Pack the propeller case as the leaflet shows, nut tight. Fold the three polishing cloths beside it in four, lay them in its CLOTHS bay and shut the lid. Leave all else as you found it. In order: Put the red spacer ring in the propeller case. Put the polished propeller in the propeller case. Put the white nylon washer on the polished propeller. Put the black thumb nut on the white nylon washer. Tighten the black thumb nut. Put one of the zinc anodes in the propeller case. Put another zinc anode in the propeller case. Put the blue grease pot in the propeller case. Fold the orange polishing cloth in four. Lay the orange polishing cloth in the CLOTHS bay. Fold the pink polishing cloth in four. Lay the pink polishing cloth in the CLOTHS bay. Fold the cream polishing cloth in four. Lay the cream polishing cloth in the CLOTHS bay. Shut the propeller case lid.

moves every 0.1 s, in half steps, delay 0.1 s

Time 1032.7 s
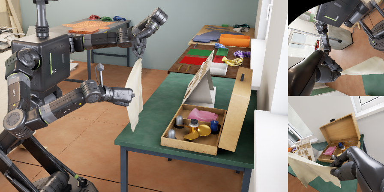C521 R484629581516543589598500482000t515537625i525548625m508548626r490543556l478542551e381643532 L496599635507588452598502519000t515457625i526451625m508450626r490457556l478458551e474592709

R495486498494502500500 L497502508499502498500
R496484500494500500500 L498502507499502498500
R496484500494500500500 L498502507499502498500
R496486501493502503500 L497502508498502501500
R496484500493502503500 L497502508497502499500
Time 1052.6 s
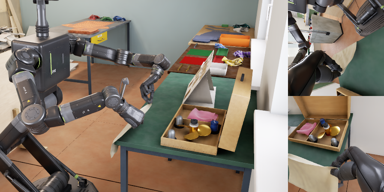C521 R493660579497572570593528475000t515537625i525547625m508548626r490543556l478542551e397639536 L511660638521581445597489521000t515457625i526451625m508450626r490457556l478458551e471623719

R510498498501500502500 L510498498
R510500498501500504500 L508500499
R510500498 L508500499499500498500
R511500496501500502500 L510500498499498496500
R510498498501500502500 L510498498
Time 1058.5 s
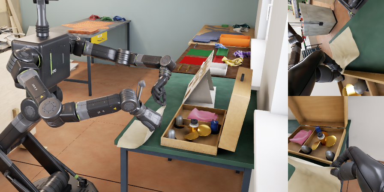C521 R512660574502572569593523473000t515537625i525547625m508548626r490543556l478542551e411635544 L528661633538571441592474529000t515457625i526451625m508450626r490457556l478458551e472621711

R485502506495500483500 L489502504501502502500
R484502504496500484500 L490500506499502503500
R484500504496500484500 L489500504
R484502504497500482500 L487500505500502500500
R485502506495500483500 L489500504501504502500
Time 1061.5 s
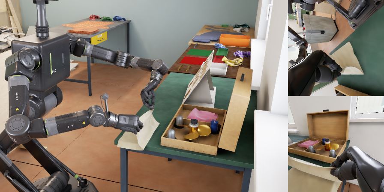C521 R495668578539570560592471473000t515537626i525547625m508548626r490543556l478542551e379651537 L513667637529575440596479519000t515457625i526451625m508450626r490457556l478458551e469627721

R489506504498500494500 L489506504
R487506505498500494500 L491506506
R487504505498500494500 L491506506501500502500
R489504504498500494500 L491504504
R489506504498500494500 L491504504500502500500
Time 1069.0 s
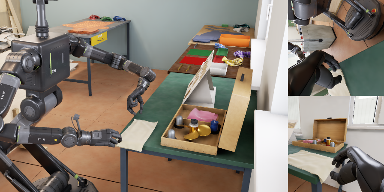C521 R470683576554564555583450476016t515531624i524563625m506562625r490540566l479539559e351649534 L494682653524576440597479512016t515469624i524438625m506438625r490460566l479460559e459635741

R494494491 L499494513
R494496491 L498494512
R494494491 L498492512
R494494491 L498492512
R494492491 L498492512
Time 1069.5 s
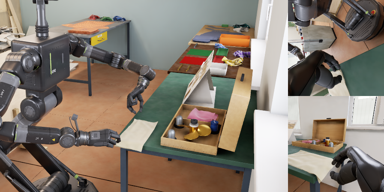C521 R469683574554564555583450476016t515531624i524563625m506562625r490540566l479539559e351646532 L494681656524576440597479512016t515469624i524438625m506438625r490460566l479460559e458634743

R497492493 L497490510
R497492493 L497490510
R497492493 L497490510
R497492493 L497490510
R497492493 L497490510
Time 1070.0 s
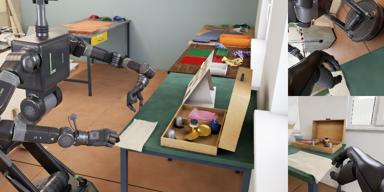C521 R468681571554564555583450476016t515531624i524563625m506562625r490540566l479539559e350642530 L493679658524576440597479512016t515469624i524438625m506438625r490460566l479460559e458633745

R499492492 L497490510
R499490492 L497490510
R499490492 L499490509
R497490493 L499490509
R497492493 L497490510
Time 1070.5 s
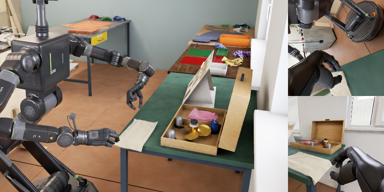C521 R468679569554564555583450476016t515531624i524563625m506562625r490540566l479539559e351639528 L493677660524576440597479512016t515469624i524438625m506438625r490460566l479460559e457632747

R499492492 L497490510
R499490492 L497490510
R499490492 L497490510
R497490493 L497488510
R500492494 L497490510
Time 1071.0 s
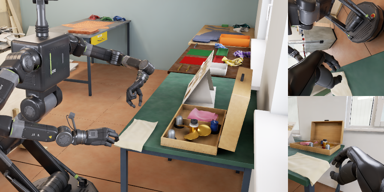C521 R468677567554564555583450476016t515531624i524563625m506562625r490540566l479539559e351635526 L493675663524576440597479512016t515469624i524438625m506438625r490460566l479460559e456631749

R500492494 L499490509
R499494496 L498494507e500490506
hold
hold
R500498500
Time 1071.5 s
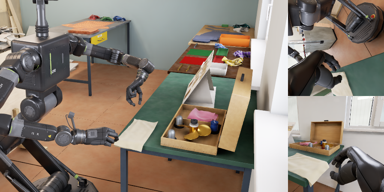C521 R467676565554564555583450476016t515531624i524563625m506562625r490540566l479539559e351633525 L492673664524576440597479512016t515469624i524438625m506438625r490460566l479460559e456629751

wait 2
Rt500496500i500504500m500504500 Lt500504500i500496500m500496500
R501498502495500498500t500490500i500510500m500510500 L499494503501494504500t500509500i500490500m500490500
R503498503490500497500t500485500i500515500m500515500 L496488506504488505500t500514500i500485500m500485500
R503498503488500496500t500483500i500517500m500517500 L496486506505486507500t500517500i500483500m500483500
R503498501488500498500t500484500i500515500m500516500 L496486506505486507500t500514500i500487500m500487500
R503498501490500497500i500510500 L496488506505484507500
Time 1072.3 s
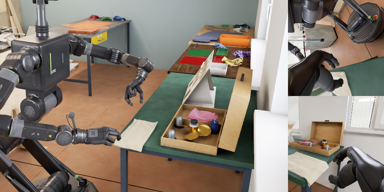C521 R468676565555566551582447479044t515517624i524577625m507577625r490540566l479539559e350635526 L492672665525578443597481517043t515482624i524423625m506423625r490460566l479460559e456629752

R504498500490500495500 L496488506506484504500
R504498500488500496500 L496488506507486506500
R504498500488500496500 L495486504505486507500
R503500503488500498500 L496488506505484507500
R503500503488500496500 L498488505504484505500
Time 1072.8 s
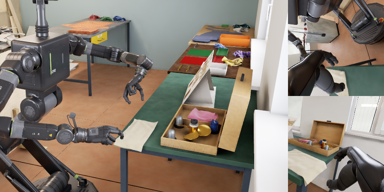C521 R469676565557569545581443484065t515507624i524587625m507587625r490540566l479539559e349639528 L491669666528582450595485529059t515491624i524416625m506416625r490460566l479460559e455627753

R504498500490500495500 L498486505504486505500
R504498500490500495500 L496486506505486507500
R504498500488500498500 L496488506507486506500
R503498503488500498500 L495488504507484506500
R503498503488500496500 L495488504505484507500
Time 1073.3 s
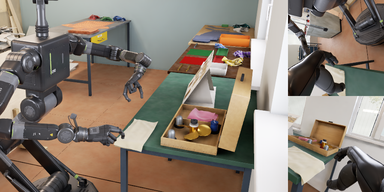C521 R470677565559571538579440490065t515507624i524587625m507587625r490540566l479539559e349643531 L491667668530586458591488540059t515491624i524416625m506416625r490460566l479460559e455625755

R503498501490500495500 L496488506505486507500
R503498501488498496500 L498488505505486507500
R504498500488500496500 L498486505507486506500
R505498502488500498500 L497488503505484507500
R503500503490500497500 L498488505504484505500
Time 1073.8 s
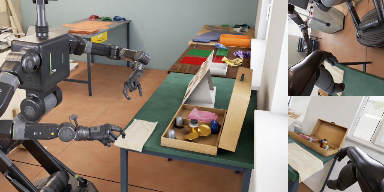C521 R471677565561573531577437497065t515507624i524587625m507587625r490540566l479539559e349646533 L490664669530589466585491552059t515491624i524416625m506416625r490460566l479460559e454623756

R504498500490500495500 L496488506504486505500
R504500500490500495500 L496486506507486506500
R504498500488500496500 L496488506507484506500
R504498500488500496500 L498488505505484507500
R503498503488500496500 L497488503503484507500
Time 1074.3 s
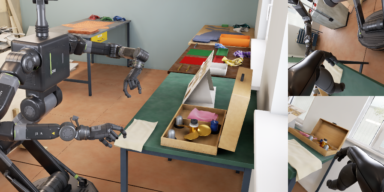C521 R473677565563574525576435502065t515507624i524587625m507587625r490540566l479539559e349649535 L489661670529592474579492561059t515491624i524416625m506416625r490460566l479460559e454622758

R503500503488500496500 L497486503503484507500e500486504
R504500500486500497500 L496488506503482507500
R506500500483500496500 L496488506504478509500
R507498502483500494500 L494490507502476510500
R507498502480498493500 L493490505498474512500
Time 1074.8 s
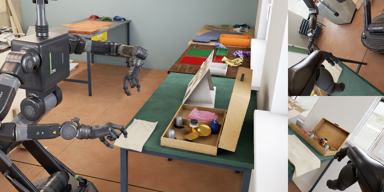C521 R474677565565574515574433511065t515507624i524587625m507587625r490540566l479539559e349652537 L488659672526595482568495574059t515491624i524416625m506416625r490460566l479460559e453619759

R507500502478498494500 L493490505496470512500
R507500502478498494500 L493492505495468515500
R507502502481498495500 L492492507495468515500
R507502502483496494500 L492494507495468515500
R507504502486494493500 L494492507494468513500
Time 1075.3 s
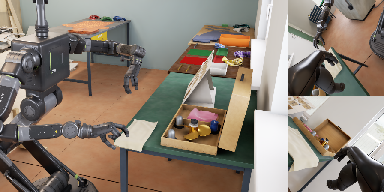C521 R476677564569572503570432524065t515507624i524587625m507587625r490540566l479539559e350655539 L486657673519597485547504588059t515491624i524416625m506416625r490460566l479460559e450618764

R505504502493490492500 L493492505494470513500
R503506501498486494500 L493492505494470513500
R502506499500484496500 L493492505494468513500
R503508501505482496500 L493492505494468513500
R503510501507478495500 L492492507495468515500
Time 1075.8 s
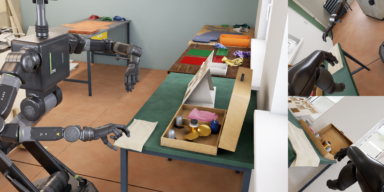C521 R477679565573568505563430534065t515507624i524587625m507587625r490540566l479539559e353650535 L484655675512598485520512597059t515491624i524416625m506416625r490460566l479460559e445617769

R502508499509478496500 L491494506495470515500
R499508498507478497500 L494494507494468513500
R500510500507478497500 L491496506493470509500
R500510500509478496500 L492500507491470506500
R501508502509478496500 L490506506487472501500
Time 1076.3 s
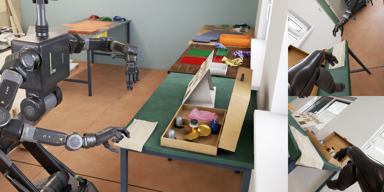C521 R478681566573565523553426541065t515507624i524587625m507587625r490540566l479539559e362639527 L482654676505598483491518598059t515491624i524416625m506416625r490460566l479460559e439614773

R501506502507482497500 L490508506488476496500
R503506501506484498500 L491510506488480496500
R501506502506486498500 L491510506488482496500
R503506501506486498500 L493512505489482494500
R501506502504486499500 L493510505488484492500
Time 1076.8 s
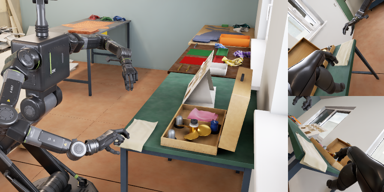C521 R478683566569561538544422544065t515507624i524587625m507587625r490540566l479539559e368637527 L480656677510596474472528592060t515491624i524416625m506416625r490460566l479460559e431612779

R503504501504486499500 L491510504489484494500
R501506502506486498500 L491510506489482494500
R503506501506486498500 L491510504489482494500
R503506503506486498500 L493510505489484494500
R503504503504486499500 L493510505489484494500
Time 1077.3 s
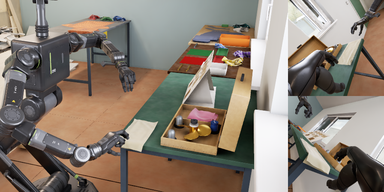C521 R478685567565558549538419545065t515507624i524587625m507587625r490540566l479539559e374639528 L479659678521592467460538583060t515491624i524416625m506416625r490460566l479460559e425609782

R504506505504488499500 L493510505489484494500
R506506504504488499500 L491512504489484494500
R504508505504488499500 L490510502489484494500
R505506507504486499500 L493510503489484494500
R506506509504486499500 L494508502489484494500
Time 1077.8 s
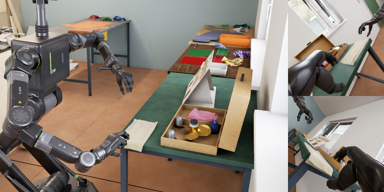C521 R479687569560555558531417546065t515507624i524587625m507587625r490540566l479539559e380641531 L477662679530588462452548573060t515491624i524416625m506416625r490460566l479460559e422609784

R507506508504486500500 L494510502489484494500
R507506508503488501500 L494508502489484494500
R506506509502488499500 L493508503491486493500
R506504509502490499500 L493508503491486493500e488526498
R506504509502490499500 L494510502491488493500
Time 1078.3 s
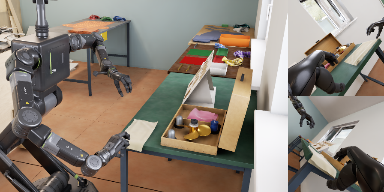C521 R480688571553553566525415547065t515507624i524587625m507587625r490540566l479539559e388643535 L476664679540582459446557562060t515491624i524416625m506416625r490460566l479460559e419612784

R507506508502490499500 L494510502491488495500
R507504508502490499500 L494510502493488492500
R506504509502490499500 L492512501493488492500
R506504509502492499500 L492512501493490492500
R506504510502492499500 L492510501493490492500
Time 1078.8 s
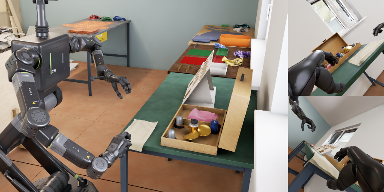C521 R482690573547551572521414547065t515507624i524587625m507587625r490540566l479539559e395645539 L475667680549576458443565551060t515491624i524416625m506416625r490460566l479460559e416620784

R506502509502494499500 L494512502493492492500
R504502511500494500500 L494512502493492492500
R504502511501496502500 L494512502494492491500
R504500511500496500500 L492512501494492491500
R504502509500496500500 L494512500494492491500
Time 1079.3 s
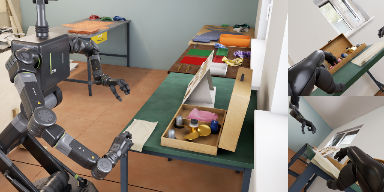C521 R483690576544550575518414547065t515507624i524587625m507587625r490540566l479539559e400646543 L474669680557570457445571543060t515491624i524416625m506416625r490460566l479460559e412627783

R504502509500496500500 L494512500494494491500
R503502512 L496510500494494491500
R503500512 L494510500495494493500
R503500512502498499500 L494510500495494493500
R504500509 L494510500495494493500
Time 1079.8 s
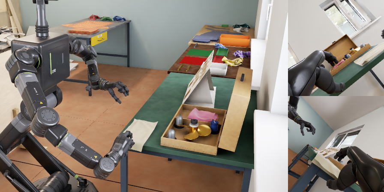C521 R484691579541550576517414548065t515507624i524587625m507587625r490540566l479539559e402647545 L472672680565563458448577536060t515491624i524416625m506416625r490460566l479460559e408634781

R504500511 L496510501494494491500
R504498511 L496512501494494491500
R503498512 L494510500495494493500
R503500512 L494510500495494493500
R503500512 L494510500495494493500
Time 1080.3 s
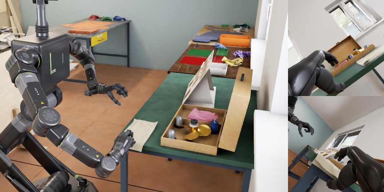C521 R485691582541549577516413547065t515507624i524587625m507587625r490540566l479539559e403647546 L471675681571557458451582529060t515491624i524416625m506416625r490460566l479460559e404640779

R504500511 L496510500495494493500
R504500511 L496510500495494493500
R504500511 L496510501495494493500
R503500512 L496510501495494493500
R503500512 L496510500497494493500
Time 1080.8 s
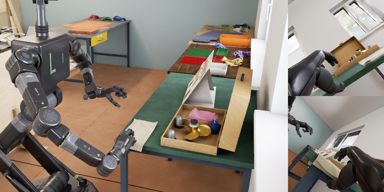C521 R486691585541549577516413547065t515507624i524587625m507587625r490540566l479539559e403648546 L470677681576551460455586523060t515491624i524416625m506416625r490460566l479460559e401645776

L496506500498496494500
hold
R500498500
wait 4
R501500497 L501500497
hold
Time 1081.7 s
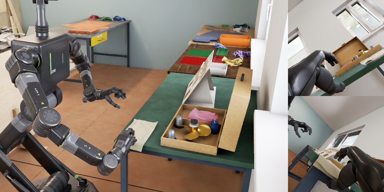C521 R486692586541549577516413547065t515507624i524587625m507587625r490540566l479539559e403648547 L470679681579547461457588521060t515491624i524416625m506416625r490460566l479460559e399648774

hold
hold
R501498502
R501498504500498500500
R502498506
R501498508
